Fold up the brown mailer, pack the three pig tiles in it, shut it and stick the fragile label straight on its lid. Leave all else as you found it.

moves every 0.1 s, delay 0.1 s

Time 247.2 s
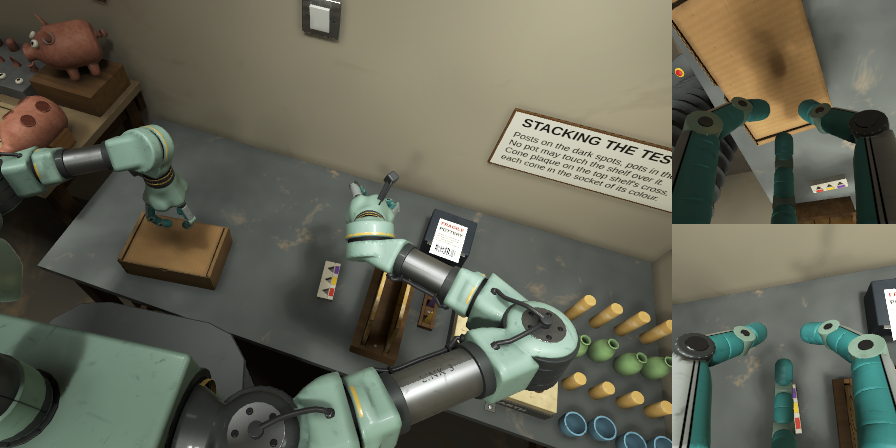C557 R534690386511562578559559445034t500474646i522512647m478513647e577639291 L426716390500600500507500600029t500523647i520489647m481489646e360661367

B495437501
B495439501
B495442501
B495446500
B496451500
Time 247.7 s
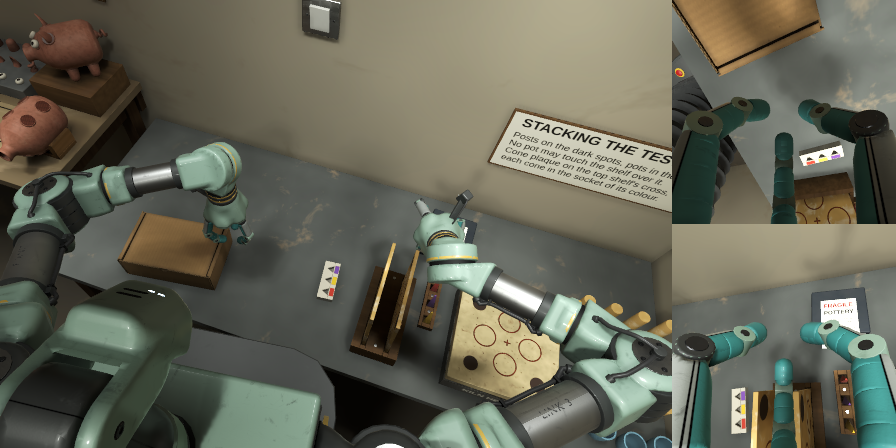C557 R563690377511562578559559445034t500474646i522512647m478513647e602639284 L455716382500600500506500600029t500523647i520489647m481489646e385661359

B496458500
R497498500 B497464500
B497471500
B498480500
B499488500
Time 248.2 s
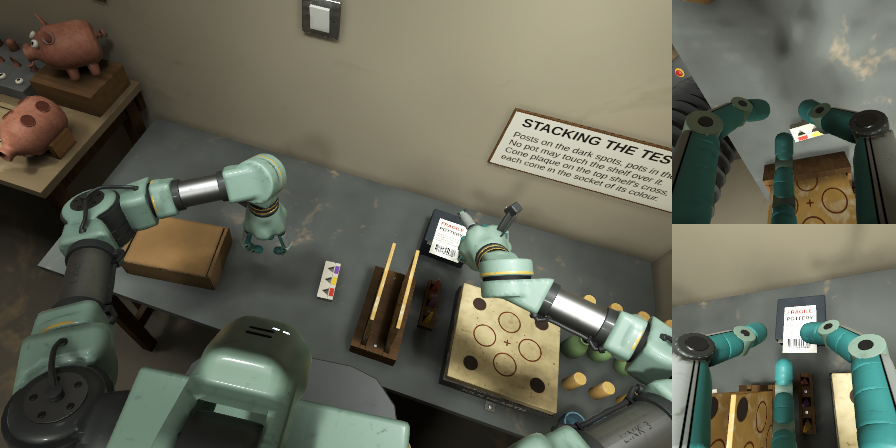C557 R582690372511562578559559445034t500474646i522512647m478513647e623639278 L474716376500600500506500600029t500523647i520489647m481489646e406661353

hold
hold
hold
hold
hold
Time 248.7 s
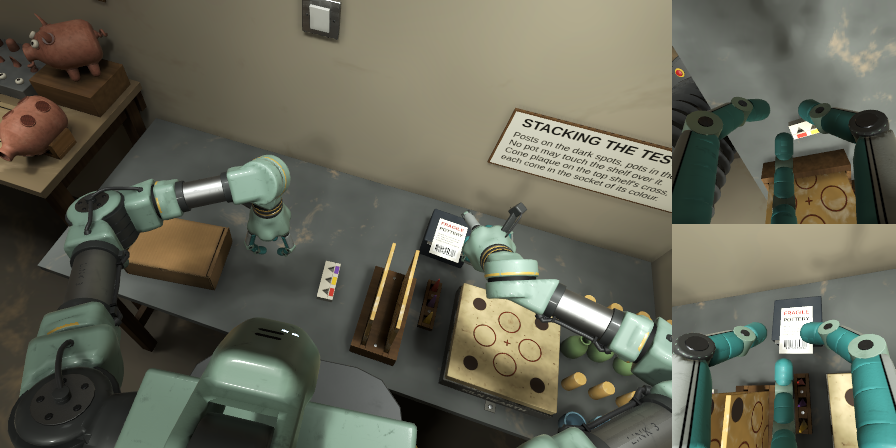C557 R583690372511562578559559445034t500474646i522512647m478513647e626639277 L475716376500600500506500600029t500523647i520489647m481489646e409661352

R501513498501496497500 L501498498
R500529499502492494500
R499544500502489490500
R500550501502487489500
R500554500502486488500
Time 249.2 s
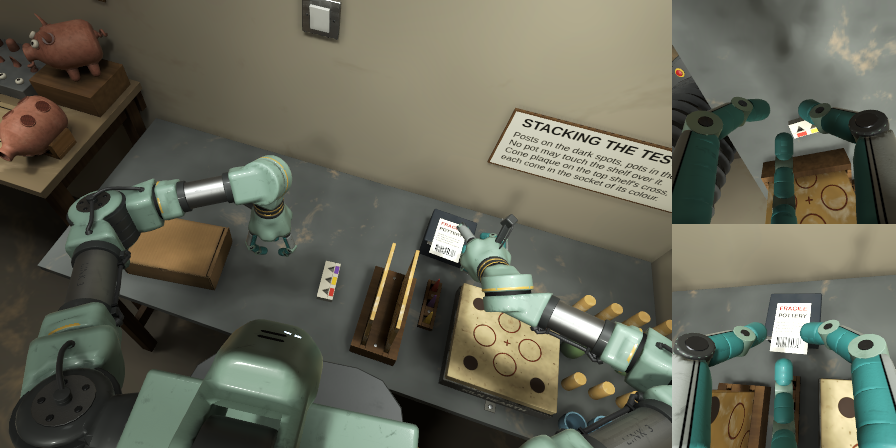C557 R584704372508559581571553454034t500474646i522512647m478513647e626646277 L475716376500600500506500600029t500523647i520489647m481489646e409661352

R500554500503485488500
R499549499503486489500 L499499499
R500541499502488491500
R500525499501493494500
R499511499
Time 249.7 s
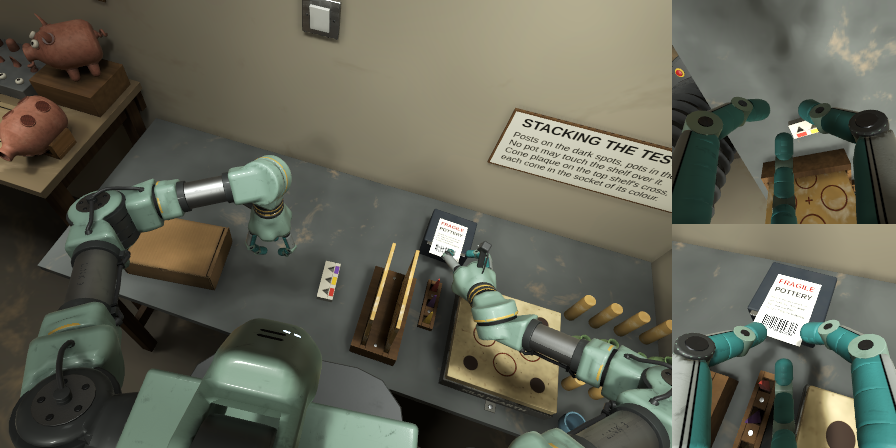C557 R584725372500555583586543472034t500474646i522512647m478513647e623656277 L475716376500600500506500600029t500523647i520489647m481489646e409661352

hold
hold
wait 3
R499497501
hold
hold
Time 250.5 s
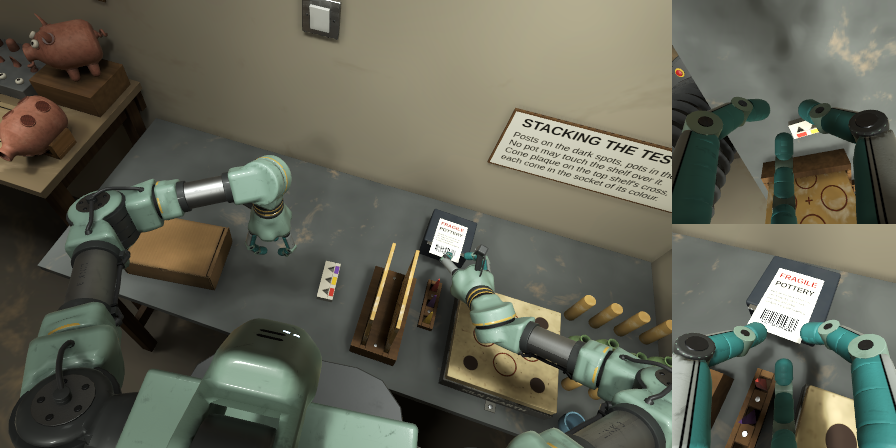C557 R584726372500555584586542472034t500474646i522512647m478513647e623657277 L475716376500600500506500600029t500523647i520489647m481489646e409661352

hold
R499509507
R499520516
R498528520
R499528520
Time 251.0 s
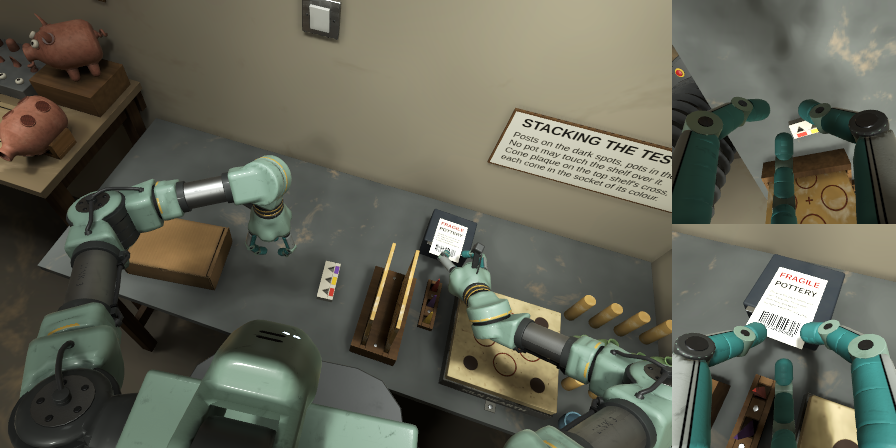C557 R584730376500555584586542472034t500474646i522512647m478513647e621659280 L475716376500600500506500600029t500523647i520489647m481489646e409661352

R499519518
R500509516
R499500511
hold
R499498500
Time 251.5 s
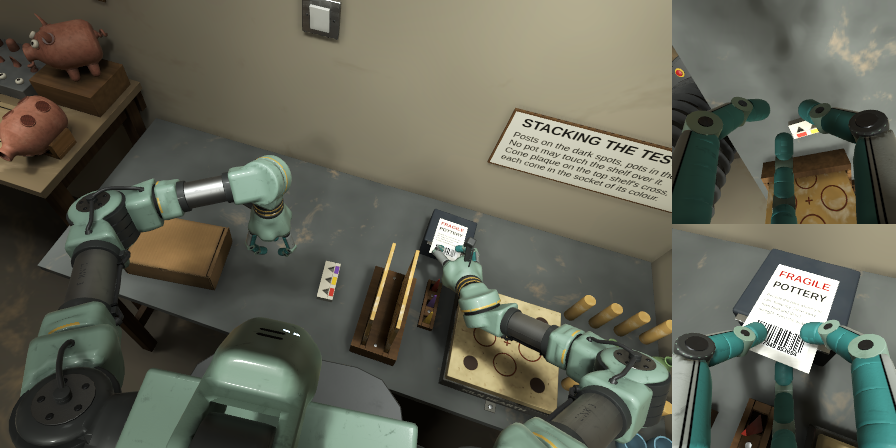C557 R584737384500555584586542472034t500474646i522512647m478513647e616664287 L475716376500600500506500600029t500523647i520489647m481489646e409661352

Rt500504500i496498500m504498500
hold
Rt500504500i496498500m505497500
R499499499t500504500i496497500m505497500
Rt500504500i496497500m505497500
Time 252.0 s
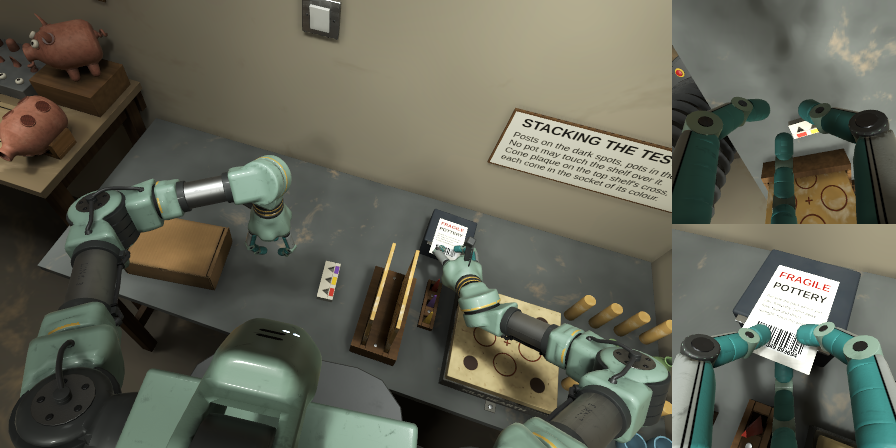C557 R584737384500555584586542472026t500479646i518510647m482510647e616664287 L475716376500600500506500600029t500523647i520489647m481489646e409661352

Rt500504500i496497500m505497500
Rt500504500i495498500m505497500
Rt500504500i495498500m505497500
Rt500504501i495498500m505497500
Rt500504501i495497500m505497500
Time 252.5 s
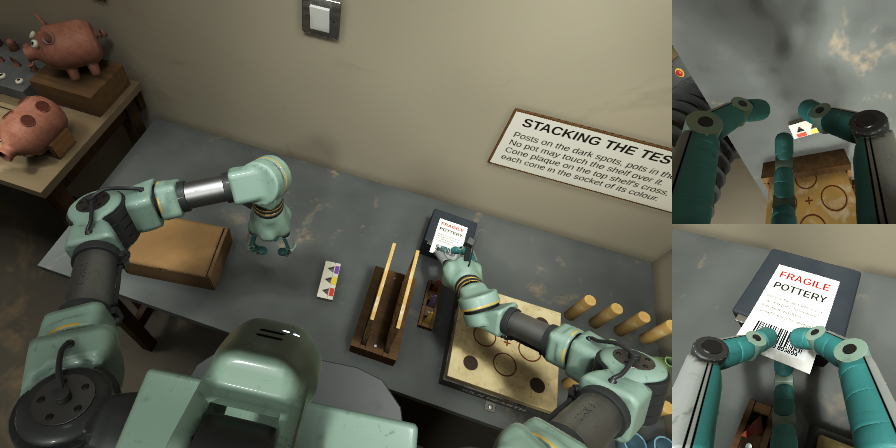C557 R584737384500555584586542472011t500485646i512507647m489506647e616664287 L475716376500600500506500600029t500523647i520489647m481489646e409661352

Rt500505500i495497500m505497500
Rt500506499i494497499m506497499
Rt500507499i493497499m502499499
hold
Ri496499498m505497497
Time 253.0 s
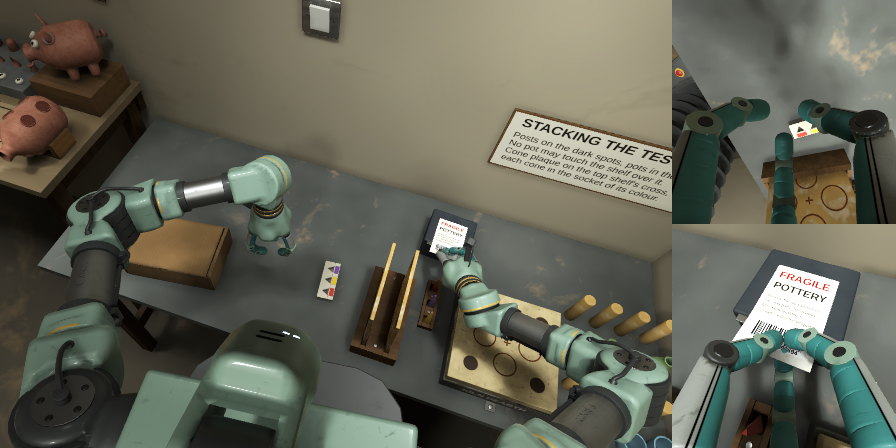C557 R584737384500555584586542472003t500492647i508503648m490506649e616664287 L475716376500600500506500600029t500523647i520489647m481489646e409661352

Rt500504497i492497495m511494494
Rt500508495i487494492m516491491
Rt500511493i484492489m519489488
Rt500511494
hold
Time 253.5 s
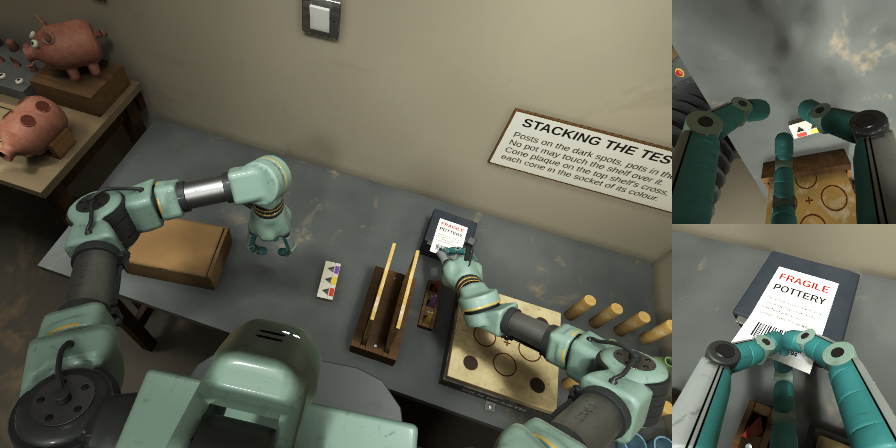C557 R584737384500554584586542472000t500492646i506502646m491505648e616664287 L475716376500600500506500600029t500523647i520489647m481489646e409661352

R499501498i486493491
hold
R499502498
hold
R499502497
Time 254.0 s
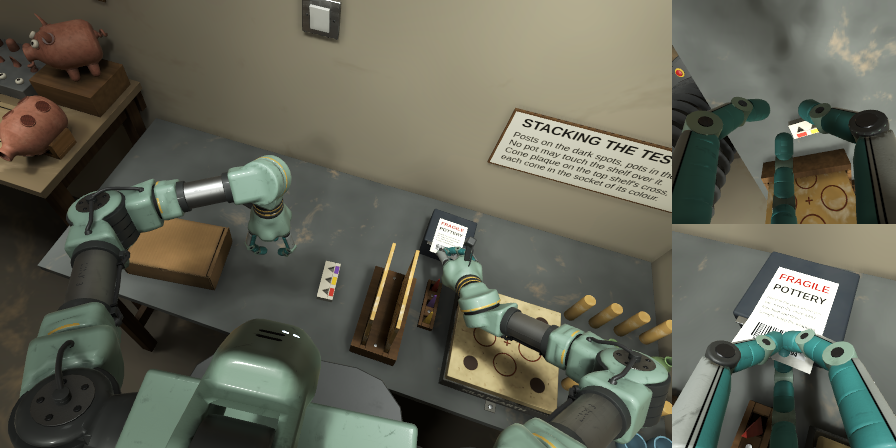C557 R584737384500554584586542472000t500492646i506502646m491505648e616664287 L475716376500600500506500600029t500523647i520489647m481489646e409661352

hold
hold
R499502497m518490489
hold
hold
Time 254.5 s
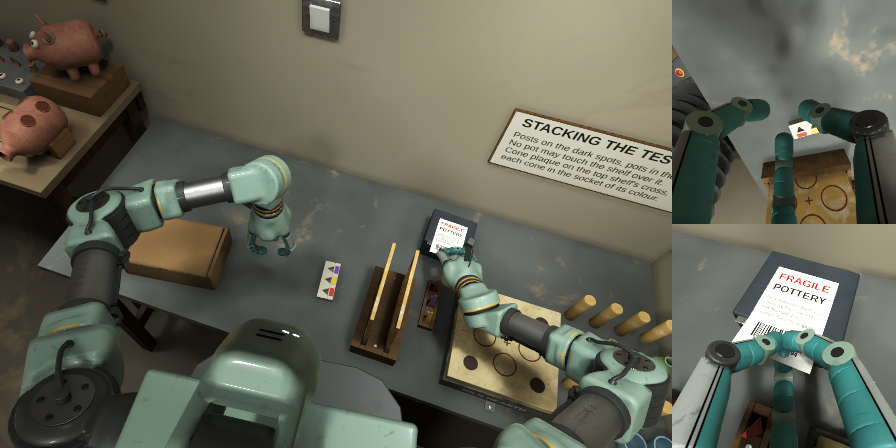C557 R584737384501554584586542472000t500492646i506502646m491505648e616665286 L475716376500600500506500600029t500523647i520489647m481489646e409661352

hold
hold
R499498497
R499494497
R499488497
R499483497
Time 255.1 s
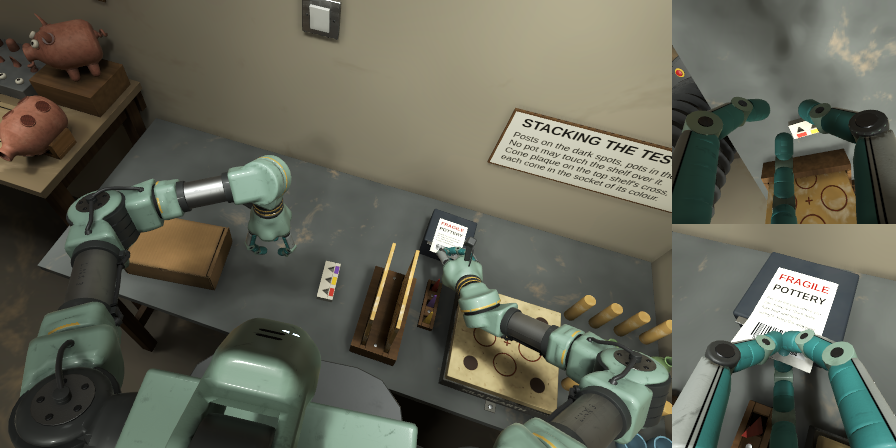C557 R584736384501554584586542472000t500492646i505502646m492504648e616664286 L475716376500600500506500600029t500523647i520489647m481489646e409661352

R499477498t500508495i488495492m514492491
R499472499t500507496i490496494m511493493
R499467500
R499463500
R499459500
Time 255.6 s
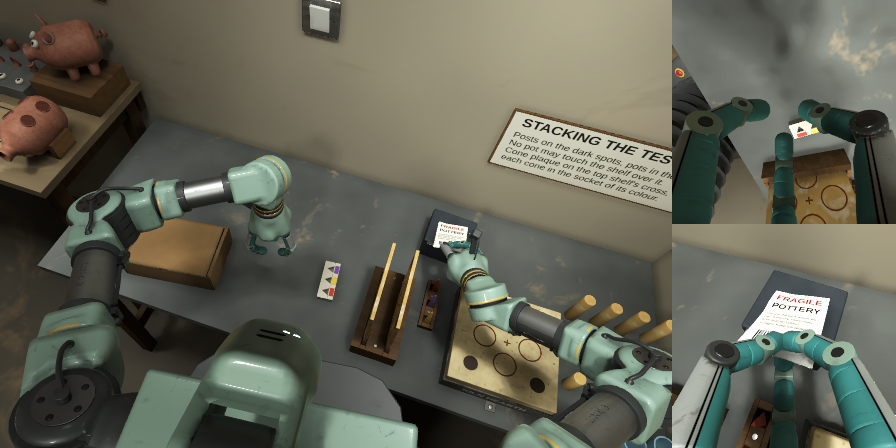C557 R584725383500555584586542472000t500492646i506502646m493504647e620655285 L475716376500600500506500600029t500523647i520489647m481489646e409661352

R500456499
R499453499
R500452499
R499452499
R499455499
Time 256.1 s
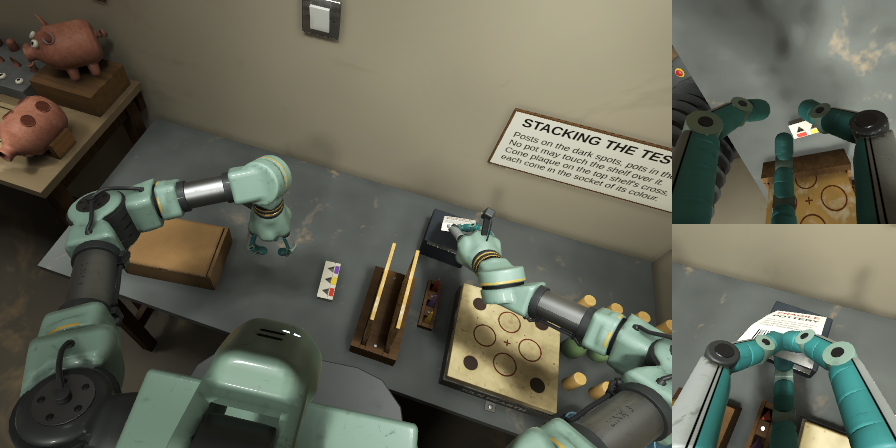C557 R584705383500555584586542472000t500492646i506502646m493504647e624642283 L475716376500600500506500600029t500523647i520489647m481489646e409661352

R498461499
R499468499
R499480499
hold
hold
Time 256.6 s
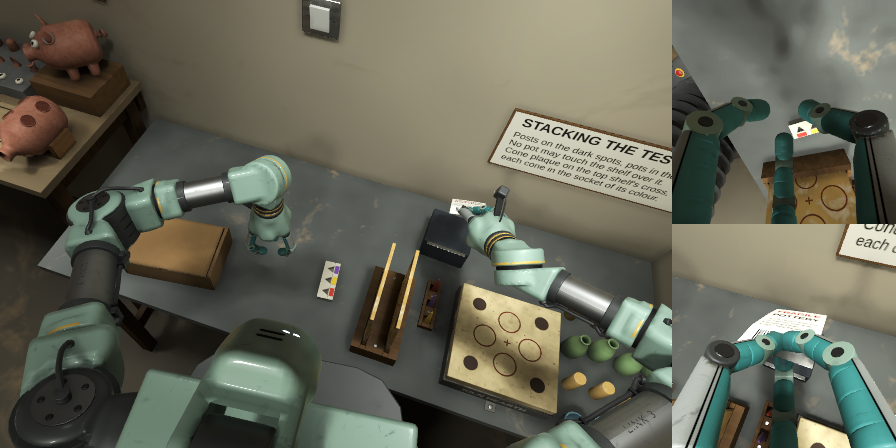C557 R584690383500555584586542472000t500492646i506502646m493504647e625635281 L475716376500600500506500600029t500523647i520489647m481489646e409661352

hold
hold
hold
hold
hold
